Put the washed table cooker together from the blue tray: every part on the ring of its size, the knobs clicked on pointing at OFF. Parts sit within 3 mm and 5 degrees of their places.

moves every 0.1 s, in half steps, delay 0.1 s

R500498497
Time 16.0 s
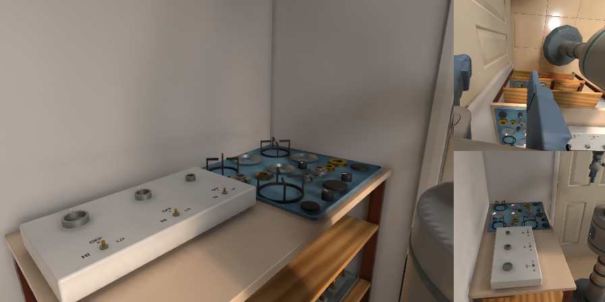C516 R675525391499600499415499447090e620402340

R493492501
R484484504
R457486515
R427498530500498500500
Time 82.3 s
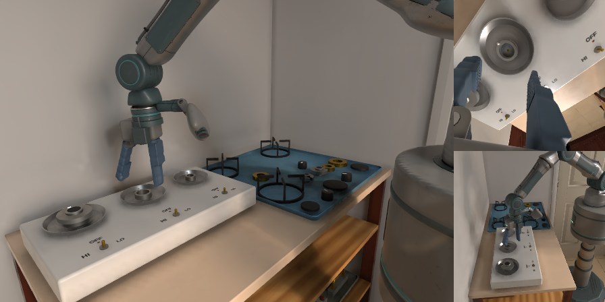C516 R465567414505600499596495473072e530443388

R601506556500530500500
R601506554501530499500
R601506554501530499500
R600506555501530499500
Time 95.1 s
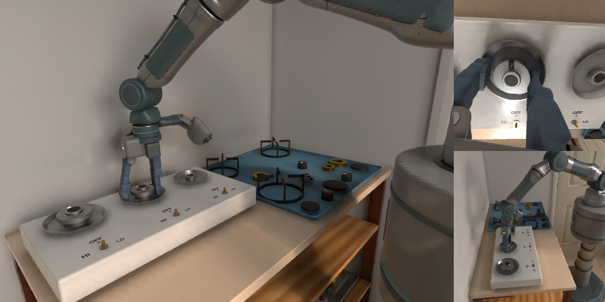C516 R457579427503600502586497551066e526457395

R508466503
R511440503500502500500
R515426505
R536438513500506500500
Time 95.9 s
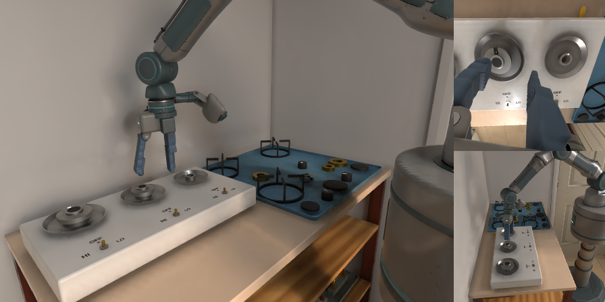C516 R471565433502600502590497544066e538440398

R607510540500516500490
R607510540500516500500
R607510543500516500500
R607510543499516499500
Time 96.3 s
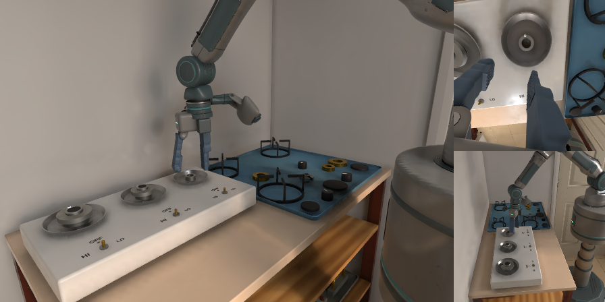C516 R491568441502600501594498535056e545434403

R606510541499516499500
R607510540500514500500
R609510541500514500500
R609510541501516499500
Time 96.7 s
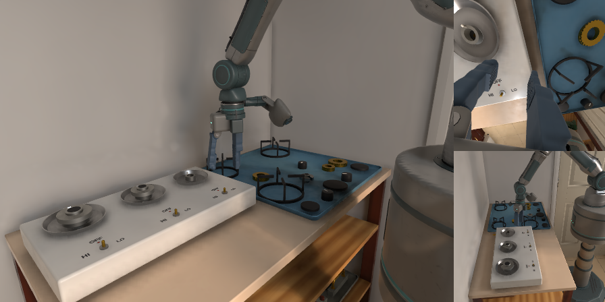C516 R512570449501600500597499524056e555430410

R607510543501516499500
R606510541500516500500
R606510541500516500500
R606510541501516499500
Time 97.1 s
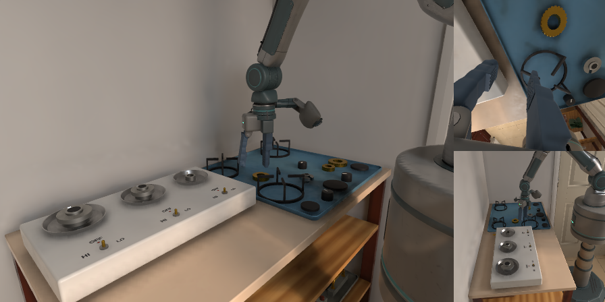C516 R537573459500600500599500511056e569428419

R606510541501516499500
R605510540500514500500
R599512537500514500500
R575510529501512499500
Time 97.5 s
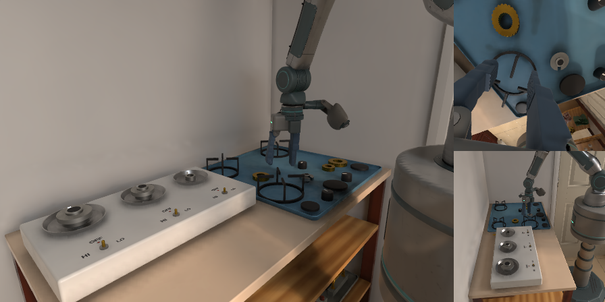C516 R559576468500600499600500500056e581428427

R553508519501508499500
R545510516501506499500
R549516518501508499500
R545520516
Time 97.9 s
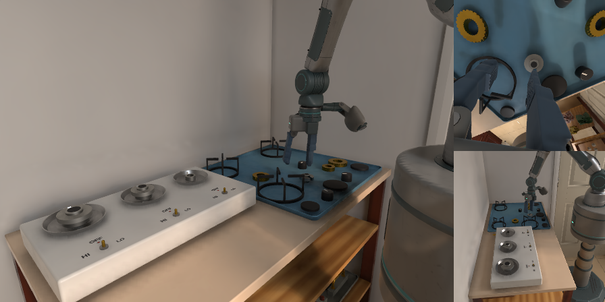C516 R571579473500600500600500494056e587430431

R535520511500504500500
R518512505
R506504500501502499500
hold
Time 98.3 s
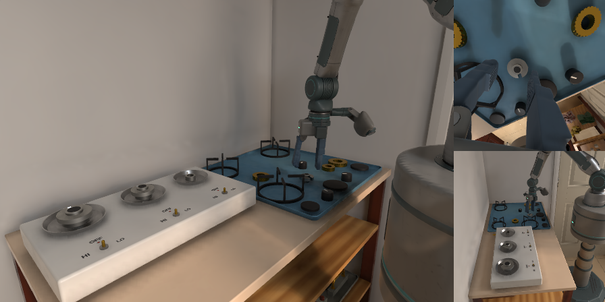C516 R577582475499600500600501491056e589433434

hold
hold
hold
R497496497
hold
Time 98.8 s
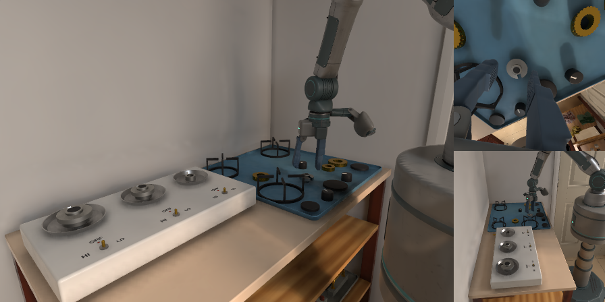C516 R577583475500600500600500491056e589433434

R497498497
hold
hold
hold
R500512497
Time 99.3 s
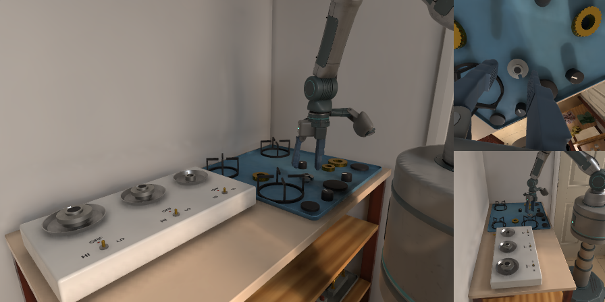C516 R576583475500600500600500491056e589433434

R497528497
R497542497
R499544499
R500534497
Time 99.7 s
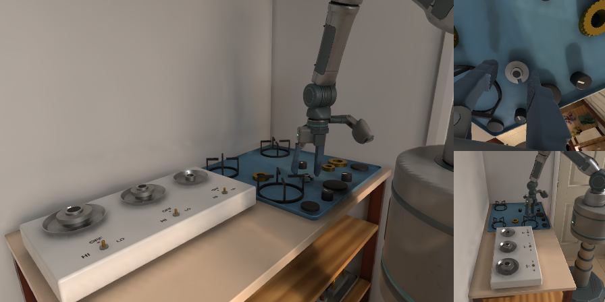C516 R576591475500600500600500491056e587439438

R500518497
R500506497
R500502497
hold
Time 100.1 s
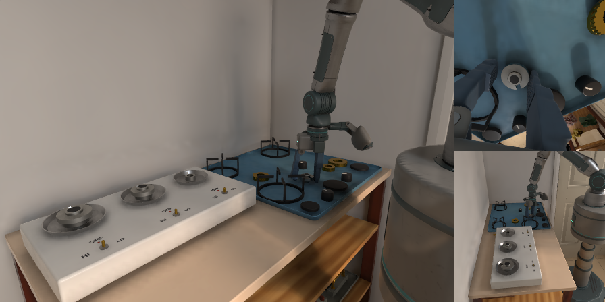C516 R576594475500600500600500491056e587441439

hold
R500498497500500500486
hold
hold
hold
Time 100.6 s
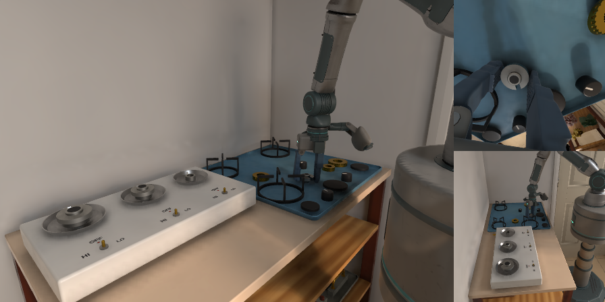C516 R576594475500600500600500491044e587441440

hold
hold
R499498499500500500497
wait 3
R499482499500502500500
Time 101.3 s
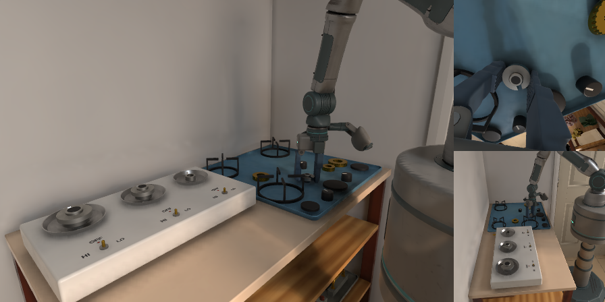C516 R576594475500600500600500491044e587441440

R494466497500506500500
R480454494500516500500
R466450490500526500500
R455450490500534500500
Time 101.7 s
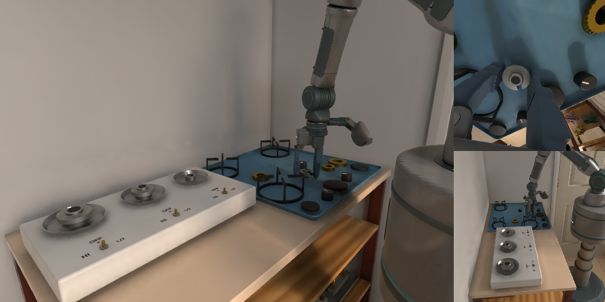C516 R573587474500600500599500483044e586435435

R451452491500538500500
R451456491500538500500
R454462491499536501500
R465472492500528503500
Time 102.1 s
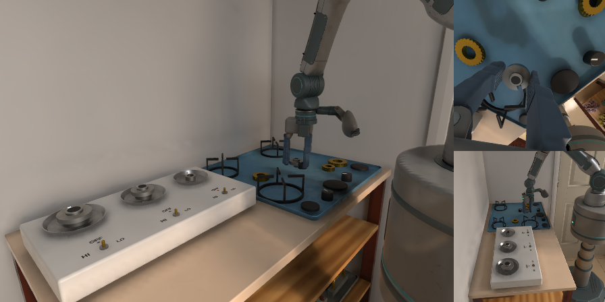C516 R564578473501600500590499457044e581430429

R473482492501520501500
R475486493500520500500
R466488493499526501500
R459490491499532501500
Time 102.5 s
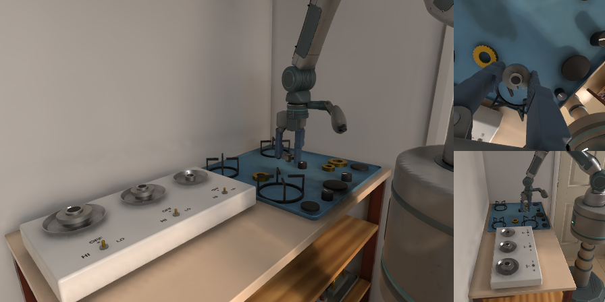C516 R557575472501600500582500442044e578429426

R454490491501536501500
R451490491500538500500
R449492489499540501500
R451494491500540503500
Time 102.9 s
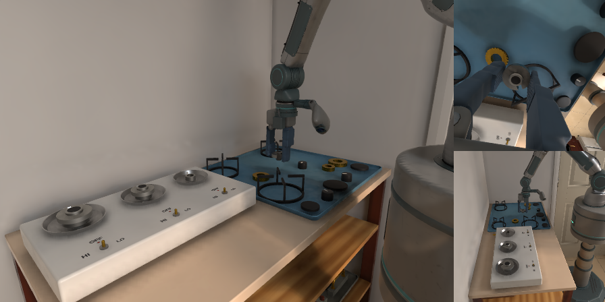C516 R547573470501600500563499423044e573429424

R452492490501538501500
R452492490500538500500
R449492489499538501500
R451494491500540503500
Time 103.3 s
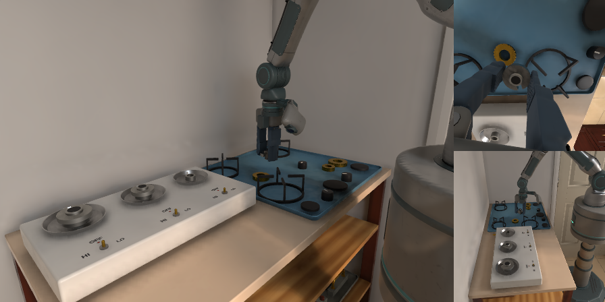C516 R537572469501600500539500408044e568431422

R452492490500540503500
R452492490500538500500
R451492491500538500500
R451492491500540503500
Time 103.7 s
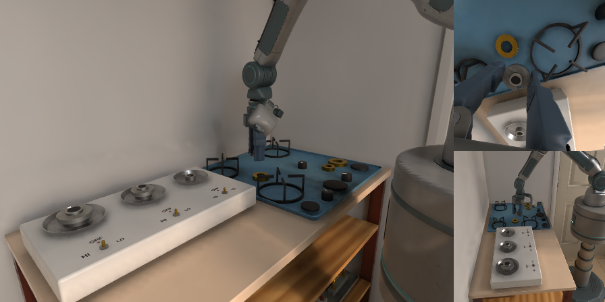C516 R527571467501600500511500401044e563432420

R452492490500540503500
R452492490501538501500
R454494491500538500500
R452492492499540501500
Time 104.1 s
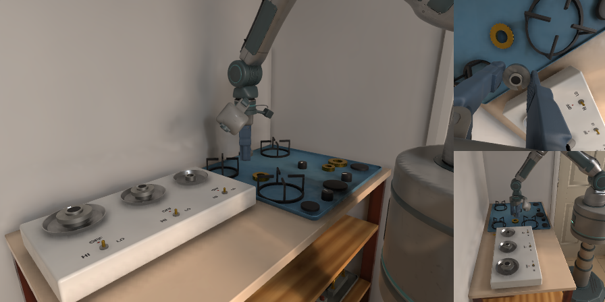C516 R516570465500600500482500402044e558434418

R454492491500540503500
R452492490501538501500
R452492490500538500500
R452492490499538501500
